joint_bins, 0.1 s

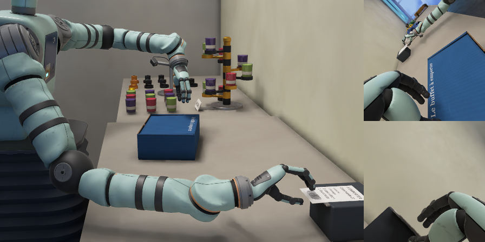R joints 29 27 17 61 -52 23 61, 668 -449 81, 86 0 -50, 50 0 86, 25, tips 12 20 105, 18 58 105, 3 58 105. L joints 55 76 -50 101 132 -64 -32, 488 244 142, 2 -8 -100, -26 96 -8, 36, tips 13 -15 105, 18 -64 105, 3 -63 105. Torso joints 227. Base. Camera 345 -1325 464, 9 97 -25, 100 -9 -2

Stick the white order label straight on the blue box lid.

129 128 128 127 128 128 127 78 128 128 128 128 128 128 128 128 128 128 128 128 128 128 128 128 113 128 128 128 128 128 128 128 128 128 128 128 128 128
